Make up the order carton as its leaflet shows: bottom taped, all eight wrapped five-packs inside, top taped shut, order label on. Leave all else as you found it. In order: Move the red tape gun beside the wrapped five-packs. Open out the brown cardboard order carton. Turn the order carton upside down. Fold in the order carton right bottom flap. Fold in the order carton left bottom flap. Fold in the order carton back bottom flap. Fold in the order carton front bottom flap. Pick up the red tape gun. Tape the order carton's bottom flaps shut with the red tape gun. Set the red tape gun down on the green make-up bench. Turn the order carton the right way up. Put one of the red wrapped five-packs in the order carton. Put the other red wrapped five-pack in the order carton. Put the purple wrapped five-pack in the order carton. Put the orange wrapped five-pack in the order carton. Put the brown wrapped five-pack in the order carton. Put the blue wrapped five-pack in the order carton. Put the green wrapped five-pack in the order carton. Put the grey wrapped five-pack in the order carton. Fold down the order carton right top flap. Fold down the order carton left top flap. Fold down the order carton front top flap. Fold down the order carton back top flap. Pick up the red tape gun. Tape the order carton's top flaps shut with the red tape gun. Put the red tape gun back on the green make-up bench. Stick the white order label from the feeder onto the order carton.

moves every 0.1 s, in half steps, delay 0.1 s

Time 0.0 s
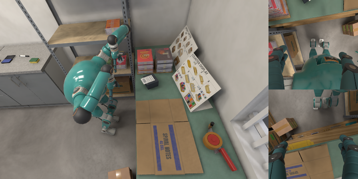C551 R442699400500600500520500598126t500425646i512574647m488574647e413658333 L445691470499600500480500402126t500575645i512426647m488426647e463650540

hold
R500496500 L500496500e505502496
R498484501e515504500 L498484501e517506488
R498470501499500498500e523500499 L498470501499500498500e523500485
R500458500e521488502 L500458500e520488483
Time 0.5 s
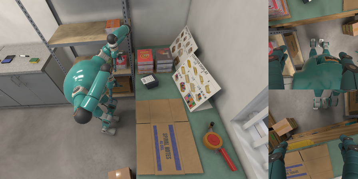C551 R442697401500600500520500598126t500425646i512574647m488574647e415658333 L445688470500600500480500402126t500575645i512426647m488426647e464650539

R498446501e516476505 L498446501e514478483
R498446501e510472505 L498448501e509474487
R498450501499500498500e506470505 L498452501499500498500e503470491
R500456500e501466504 L498456499e498466494
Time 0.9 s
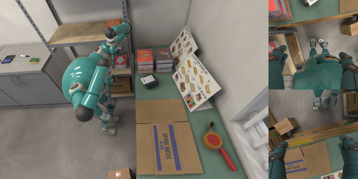C551 R442684401502600500520500598126t500425646i512574647m488574647e418652334 L445676471501600500480500402126t500575645i512426647m488426647e468644536

R500458500e495464504 L498456501e495464497
R498458501e495464504 L498458501e493466498
R498458501e494464506 L498458501e491466498
R498460501e491466505 L500460500e489466499
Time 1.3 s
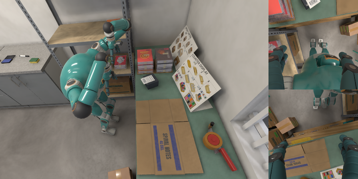C551 R442676401502600500520500598126t500425646i512574647m488574647e417646335 L444667471501600500480500402126t500575645i512426647m488426647e467638535

R500460500e489466505 L500460500e487466500
R502462499e488466508 L500462500e484470501
R502472499e486474508 L504470499e482476503
R504482499501500502500e485482507 L506480498501500502500e482484503
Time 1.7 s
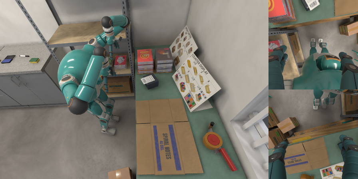C551 R442667401502600500520500598126t500425646i512574647m488574647e415638336 L444659471501600500480500402126t500575645i512426647m488426647e464631535

R506498498501500504500e497502505 L508496498501500504500e494504500
R506508498e507514504 L508508498501500504500e505514496
Le505508496
R500496500
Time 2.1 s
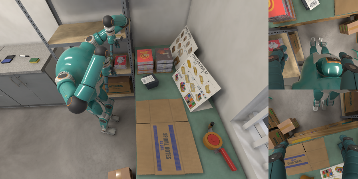C551 R443667400499600501520500598126t500425646i512574647m488574647e414638338 L446659470499600501480500402126t500575645i512426647m488426647e462631535

hold
L496496501
Lt500503499i500497499m500497499
Lt500511494i500489495m500489495
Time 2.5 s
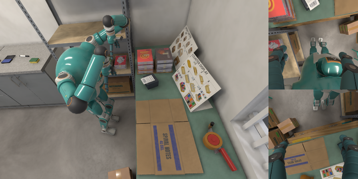C551 R442667401500600500520500598126t500425646i512574647m488574647e414638338 L445658470499600500480500402126t500576645i512426646m488426646e462631535

Lt500520487i500479488m500479488
Lt500524482i500476484m500476484
Lt500518485i500481486m500481486
hold
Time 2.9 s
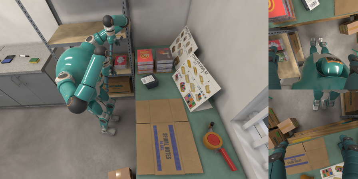C551 R442666401500600500520500598126t500425646i512574647m488574647e414638338 L445658470499600500480500402126t500596632i512405635m488405635e462631535

hold
hold
hold
B503499496
B509495487
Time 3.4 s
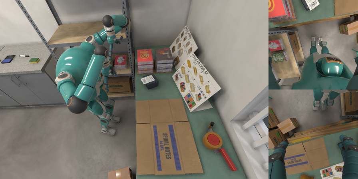C551 R442666401500600500520500598126t500425646i512574647m488574647e414638338 L445658470499600500480500402126t500602626i512398629m488398629e462631535

B518490475
B527485463
B534481452
B540478443
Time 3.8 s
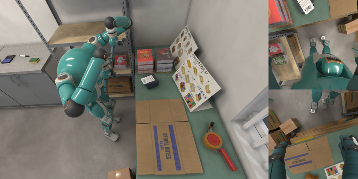C551 R444666391501600500527500596126t500425646i512574647m488574647e412638330 L452658460500600500473500404126t500602626i512398629m488398629e473631523

B546474435
B550471429
B552469425
B553469424
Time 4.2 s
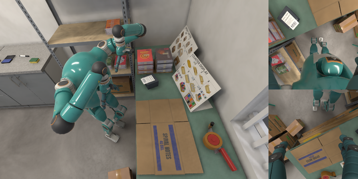C551 R446666363501600500544500590126t500425646i512574647m488574647e403638309 L467658429500600500455500410126t500602626i512398629m488398629e500631487

B553468423
B552469424
B550471428
B546473434
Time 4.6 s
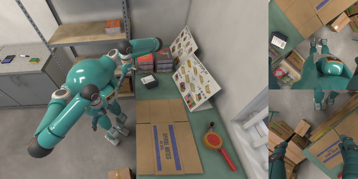C551 R441666328500600500564500577126t500425646i512574647m488574647e386638286 L477658388499600501436500423126t500602626i512398629m488398629e522631437

B541476441
B535480450
B528485460
B520489471
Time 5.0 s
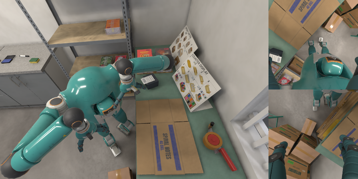C551 R432667302501600500577499564126t500425646i512574647m488574647e370638271 L478658355500600501423500436126t500602626i512398629m488398629e531631395

B512494483
hold
hold
L518504501499488502500t500498501i500502501m500502501e507494523 B500500500
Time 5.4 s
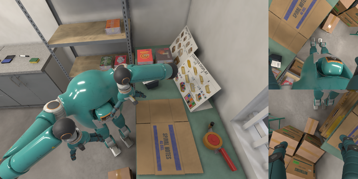C551 R428667294501600500580499559126t500425646i512574647m488574647e364638267 L477658344500600501419500441126t500602626i512398629m488398629e532631381

L539512493501474503500t500490509i500511507m500511507e515488549
L569520486503458507500t500488510i500513508m500513508e521488573
L592526483502442508500t500488509i500513508m500513508e524492589
L605526484501434510500t500486510i500511507m500511507e522504581
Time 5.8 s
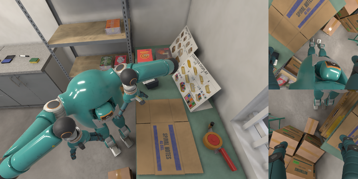C551 R427666295501600500580499559126t500425646i512574647m488574647e364638267 L485660343497600502432499427126t500595632i512406634m488406634e535629391

L606526482501432510500t500488508i500512508m500512508e519516562
L606530479501432510500t500490507i500511507m500511507
L606532479501432510500t500493504i500507505m500507505
L606536482499432509500t500494502i500504501m500504501
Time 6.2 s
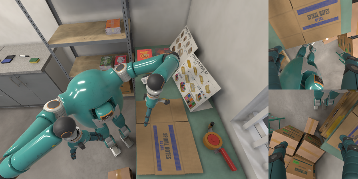C551 R428666295501600500580500559126t500425646i512574647m488574647e364638267 L507666339489599499476497403126t500581642i512419643m488419643e540632405

L605536484498434508500t500499500i500502501m500502501
L605540484496434507500t500499501i500503502m500503502
L604544483494432506500
L605546481492432505500i500500501m500500501
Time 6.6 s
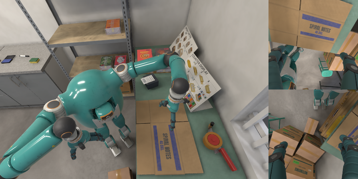C551 R428666295501600500580500559126t500425646i512574647m488574647e364638267 L533676335484598490533496406126t500577644i512424645m488424645e542638413

L605548481491432507500t500486505i500510503m500510503
L604548483491432507500t500498501i500501500m500501500
L604548483491432507500
L604552483492432505500m500497499
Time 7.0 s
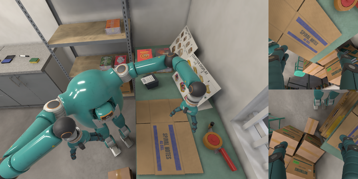C551 R428666295501600500580500559126t500425646i512574647m488574647e364638267 L553685332487597479571494430124t500570647i512429648m488429648e543642415

L602556482492434502500
L602560482491434499500
L603562480489432498500
L603566480490432497500
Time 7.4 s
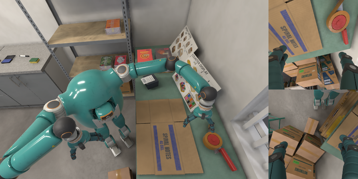C551 R428666295501600500580500559126t500425646i512574647m488574647e364638267 L576697328498595469596493473126t500575646i512426646m488426647e545648412

L601566479490432497500
L599564478490432497500
L596562480490436497500
L573548483492450498500
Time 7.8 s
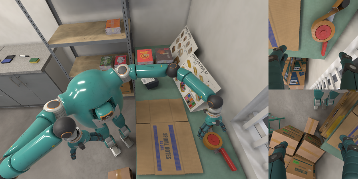C551 R428666295500600500580500559126t500425646i512574647m488574647e364638267 L599712324517593467596491525126t500575646i512426646m488426647e545655403

L547532488495466497500
L523514493497484498500
L507504497
hold
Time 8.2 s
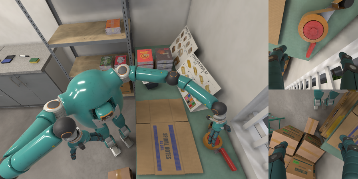C551 R428666295500600500580500559126t500425646i512574647m488574647e364638267 L611719322527591469586491550126t500575646i512426646m488426647e543661394

hold
hold
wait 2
L499500497
hold
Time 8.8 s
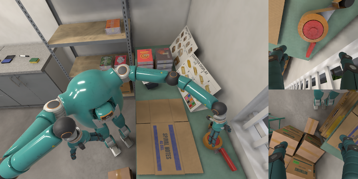C551 R428666295500600500580500559126t500425646i512574647m488574647e364638267 L611719322527591469586491550126t500575646i512426646m488426647e543661394

hold
L500498500
hold
L501506503500498500500t500497501i500503501m500502501
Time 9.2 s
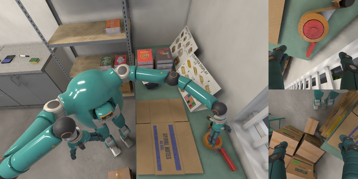C551 R428666295500600500580500559126t500425646i512574647m488574647e364638267 L611719322527591469586491550126t500575646i512426646m488426647e543661394

L499522506t500492503i500507502m500506502
L499544513500496500500t500496501i500503501m500503501
L499566521500492500500t500492502i500507502m500507502
L498578522500492500500t500504498i500498499m500497499
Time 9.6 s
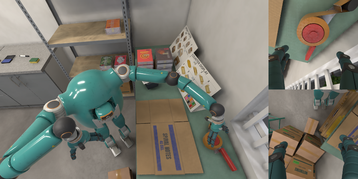C551 R428666295501600500580500559126t500425646i512574647m488574647e364638267 L611726324528591470585491552122t500570647i512430648m488430648e544662395

L497576517500494500500t500504498m500498499
L498564511500496500500m500496498
L500554504
L499540502
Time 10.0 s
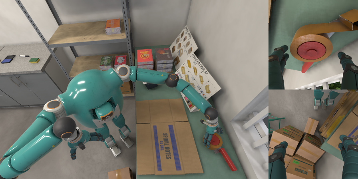C551 R428666295500600500580500559126t500425646i512574647m488574647e364638267 L610741327529591471583491556126t500573646i512429647m488429647e544669398

L498528499
L500514500
hold
hold
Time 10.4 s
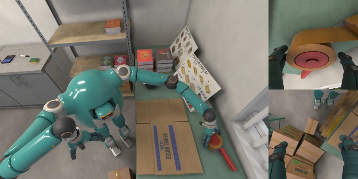C551 R428666295500600500580500559126t500425646i512574647m488574647e364638267 L610746327529591471583491556126t500573645i512429647m488428646e544673396

L500500500
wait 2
Lt500495500i500504500m500505500
Lt500487500i500512500m500512500
Lm500512500
Lt500490500i500511500m500512500
Lt500494500i500497500m500512500
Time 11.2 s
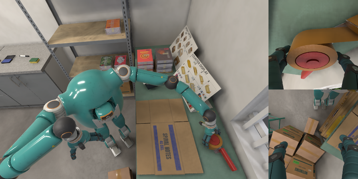C551 R428666295500600500580500559126t500425646i512574647m488574647e364638267 L610746327529591471583491555104t500560646i512439647m488440647e544673396

Lt500500501i500500501m500500501
Lt500495502i500509501m500506501
Lt500482503i500520502m500516502
Lt500473502i500524501m500523501
hold
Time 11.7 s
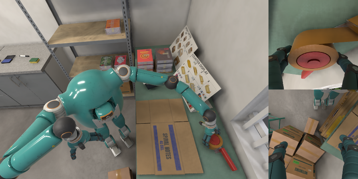C551 R428666295500600500580500559126t500425646i512574647m488574647e364638267 L610746327529591471583491555101t500560647i512441647m488443647e544673396

Lt500471500i500524500m500524500
hold
Li500525500m500525500
L498498499t500473500
L498484499
L495464501
L489434507
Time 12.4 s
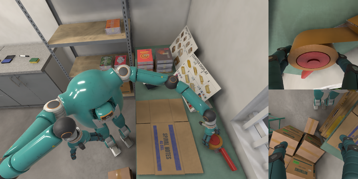C551 R428666295500600500580500559126t500425646i512574647m488574647e364638267 L610745327529591471583491555100t500559647i512441647m488443647e544671398

L480412518500502500500
L468412537500506500500e509434571
L459426557500510500500e504436591
L454438568500510500500
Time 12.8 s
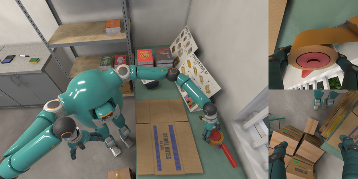C551 R428666295501600500580500559126t500425646i512574647m488574647e364637267 L606730331529591470584491554100t500559647i512441647m488443647e546661407

L453438570500510500500
L453438570500512500500
L452438572500512500500
L450442572500512500500
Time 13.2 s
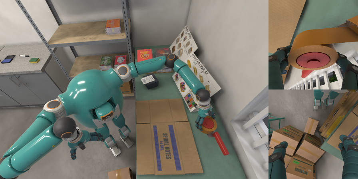C551 R428666295500600500580500559126t500425646i512574647m488574647e364638267 L595717346527591469588491547100t500559647i512441647m488443647e544650428

L450444572500512500500
L450448572499512502500
L447450573499512502500
L447450573500512500500
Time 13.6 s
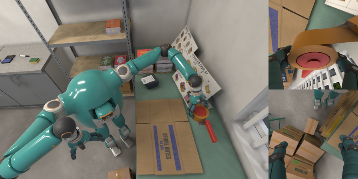C551 R428666295500600500580500559126t500425646i512574647m488574647e364638267 L584705362524591466591491540100t500559647i512441647m488443647e536642446

L446452575500512500500
L447452573500512500500
L450456568500510500500e439486563
L462466552500508500500
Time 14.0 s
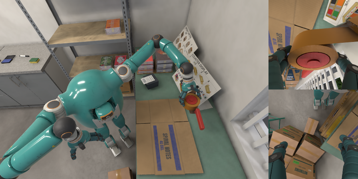C551 R428666295500600500580500559126t500425646i512574647m488574647e364638267 L572695377521591465594491532100t500559647i512441647m488443647e524635462

L475478534499506502500
L490486517
L497494505
hold
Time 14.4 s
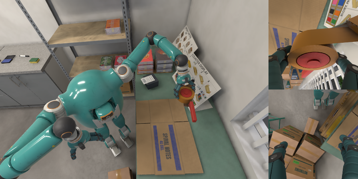C551 R428666295501600500580500559126t500425646i512574647m488574647e364638267 L566690385519591463596491528100t500559647i512441647m488443647e516634470

hold
B500500502
B500499509
B500498519
B500498529
